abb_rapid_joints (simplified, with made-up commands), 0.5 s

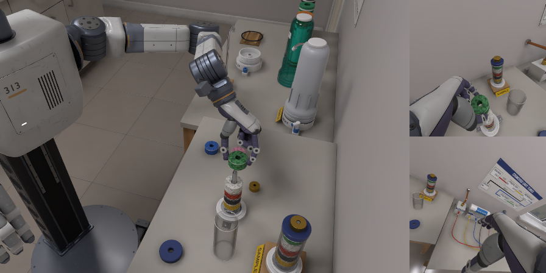R joints 120 60 -76 113 90 -98 52, 472 -257 416, 0 0 -100, 100 0 0, 96, tips 15 -12 123, 21 106 124, 4 106 125, -13 107 122, -28 104 102. L joints 73 55 -64 114 55 -75 82, 590 195 211, 13 -38 -92, -95 -32 0, 25, tips 15 -19 124, 15 -74 125, 7 -45 63, -10 -43 56, -22 -41 51. Torso joints 672. Base. Camera 843 -304 800, -42 60 -68, 81 58 1
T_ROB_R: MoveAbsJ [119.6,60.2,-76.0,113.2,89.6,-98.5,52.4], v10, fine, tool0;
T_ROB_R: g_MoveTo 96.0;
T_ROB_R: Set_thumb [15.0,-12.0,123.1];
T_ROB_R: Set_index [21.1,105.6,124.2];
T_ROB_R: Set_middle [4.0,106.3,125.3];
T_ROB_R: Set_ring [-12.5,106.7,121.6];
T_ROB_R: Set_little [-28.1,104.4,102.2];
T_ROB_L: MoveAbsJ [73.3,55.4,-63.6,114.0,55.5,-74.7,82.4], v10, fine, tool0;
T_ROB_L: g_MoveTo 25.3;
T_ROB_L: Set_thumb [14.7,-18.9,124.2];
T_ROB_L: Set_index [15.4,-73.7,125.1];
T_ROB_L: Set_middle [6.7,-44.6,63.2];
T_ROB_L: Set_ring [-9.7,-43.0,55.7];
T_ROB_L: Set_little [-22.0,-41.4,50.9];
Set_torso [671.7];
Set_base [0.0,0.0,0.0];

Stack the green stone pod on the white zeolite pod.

T_ROB_L: MoveAbsJ [72.5,55.3,-63.7,114.4,54.7,-73.8,83.0], v10, fine, tool0;
T_ROB_L: g_MoveTo 10.2;
T_ROB_L: Set_thumb [16.2,-33.9,121.5];
T_ROB_L: Set_index [16.5,-59.3,122.4];
T_ROB_L: Set_middle [6.7,-44.6,63.1];
T_ROB_L: Set_ring [-9.8,-42.4,55.8];
T_ROB_L: Set_little [-21.6,-41.4,50.9];
